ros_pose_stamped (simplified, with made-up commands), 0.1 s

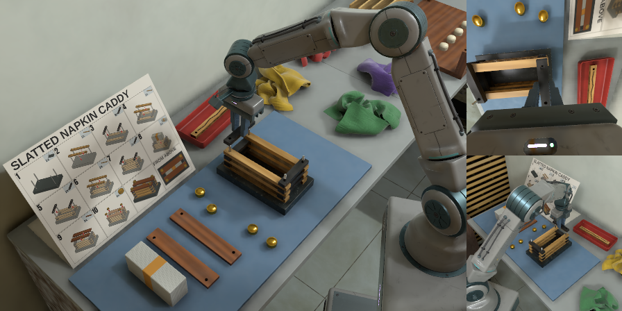R 573 -189 150, 1 1 -100, 90 -43 1, 19. Base. Camera 350 760 1091, 17 -66 -73, -97 -24 0
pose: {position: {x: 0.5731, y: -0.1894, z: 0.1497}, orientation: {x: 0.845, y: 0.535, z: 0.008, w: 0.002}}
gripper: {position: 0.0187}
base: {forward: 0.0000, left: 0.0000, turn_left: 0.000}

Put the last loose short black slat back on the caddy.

pose: {position: {x: 0.5730, y: -0.1892, z: 0.1464}, orientation: {x: 0.845, y: 0.535, z: 0.008, w: 0.001}}
gripper: {position: 0.0000}
